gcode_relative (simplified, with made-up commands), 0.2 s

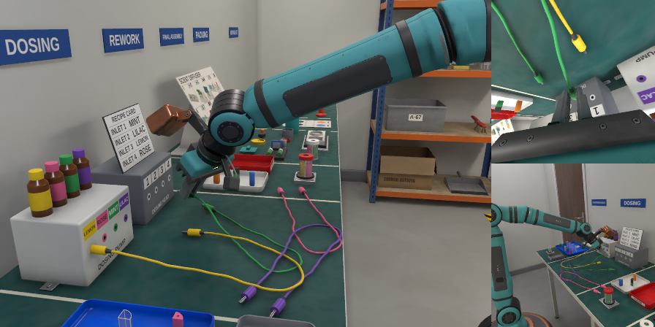R 561 -448 83, 28 -53 -80, 88 48 -1, 13. Camera 758 396 422, -35 -89 -31, -93 37 -1

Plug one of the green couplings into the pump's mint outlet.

G91 G1 X26.1 Y34.5 Z12.8 A-0.2 B0.0 C7.3 S0.3
